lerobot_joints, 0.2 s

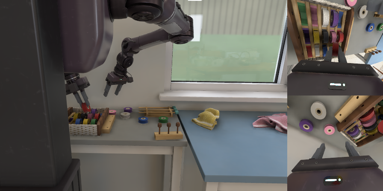R joints 76 32 -94 81 -52 -3 86, 579 -54 130, 21 39 -90, -77 63 10, 68. L joints 90 36 -118 106 -44 1 -23, 425 47 116, -1 -36 -93, -1 -93 36, 18. Torso joints 799. Camera -468 -228 411, 96 0 -27, 0 -100 1
{"right_j1.pos": 75.8, "right_j2.pos": 32.2, "right_j3.pos": -93.6, "right_j4.pos": 81.0, "right_j5.pos": -51.6, "right_j6.pos": -3.3, "right_j7.pos": 85.8, "right_grip.pos": 62, "left_j1.pos": 90.3, "left_j2.pos": 35.6, "left_j3.pos": -117.5, "left_j4.pos": 106.0, "left_j5.pos": -43.8, "left_j6.pos": 1.1, "left_j7.pos": -22.9, "left_grip.pos": 16, "t1.pos": 799.1}

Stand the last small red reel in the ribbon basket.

{"right_j1.pos": 75.1, "right_j2.pos": 25.9, "right_j3.pos": -93.4, "right_j4.pos": 73.7, "right_j5.pos": -54.8, "right_j6.pos": -6.6, "right_j7.pos": 92.8, "right_grip.pos": 62, "left_j1.pos": 92.5, "left_j2.pos": 35.8, "left_j3.pos": -118.6, "left_j4.pos": 109.3, "left_j5.pos": -48.9, "left_j6.pos": -1.7, "left_j7.pos": -20.3, "left_grip.pos": 0, "t1.pos": 799.1}
